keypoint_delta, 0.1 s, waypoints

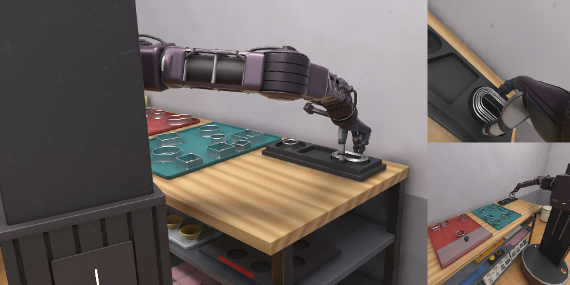R 335 384 1099, 0 100 -1, 75 0 66, 62, tips 13 1 105, 19 76 105, 5 76 105, -8 35 47, -18 35 43. Base. Camera 428, -2 29 96, 100 5 0

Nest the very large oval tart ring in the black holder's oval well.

R501487500496500496502500502t500500500i501501500m500501500r500500500l500499501 B500500500
